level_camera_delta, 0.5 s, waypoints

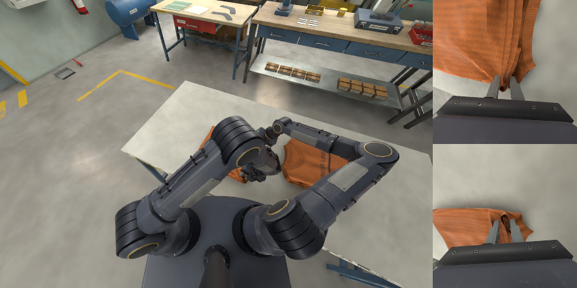R 235 741 464, -31 94 14, 85 34 -40, 22. L 144 741 268, -30 94 14, 85 33 -40, 22. Base. Head 0 58. Camera 1581, 0 85 53, 100 0 0

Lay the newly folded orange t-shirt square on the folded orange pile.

R515472492495499488532 L514474493494500488533 B500500500 E499500
